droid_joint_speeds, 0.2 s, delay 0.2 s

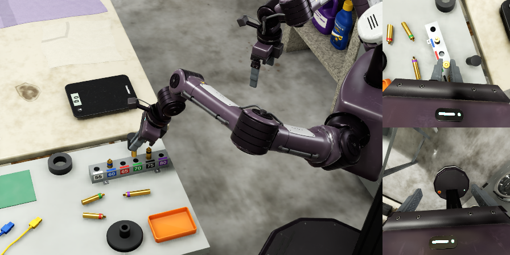R joints 148 4 -102 90 -84 57 173, 373 46 273, 0 0 -100, 0 -100 0, 110. L joints -44 135 40 93 -61 3 157, 614 364 110, 44 20 -88, 42 -91 0, 15. Torso joints 571. Camera -92 1462 1450, 31 -65 -70, -87 -48 6

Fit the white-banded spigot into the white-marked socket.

[0.00, 0.01, 0.01, 0.02, 0.00, 0.00, 0.01, 0.00, -0.31, 0.20, -0.10, -0.88, 0.24, 0.34, -0.47, 1.00, 0.000]
